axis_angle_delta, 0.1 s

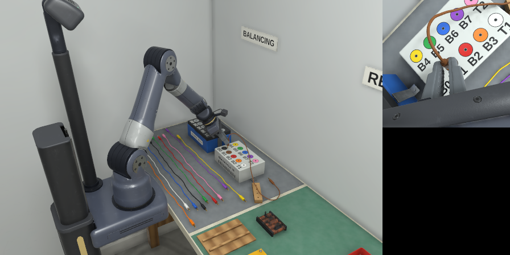R 560 109 132, 48 -30 -83, -53 -85 0, 10. Base. Camera -210 -995 966, 41 77 -49, 87 -49 -4

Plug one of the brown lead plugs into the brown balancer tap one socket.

position: -0.1 0.0 -0.3; rotation: 0.45 0.27 0.85 0.1; gripper: 0.0
base: 0.0 0.0 0.0
